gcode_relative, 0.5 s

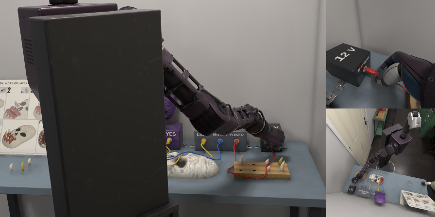R 56 -718 844, 38 -39 -84, -71 -70 0, 6, tips 13 26 104, 13 53 105, 5 36 59, -8 34 53, -18 33 48. Base. Camera -813 347 1390, 79 -55 -28, -58 -81 -5

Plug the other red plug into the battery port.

G91 G1 X1.4 Y-0.3 Z-0.6 A0.0 B0.0 C0.0 S0.0
M100 (thumb) 0.2 4.4 0.3
M100 (index) 0.8 -3.3 0.4
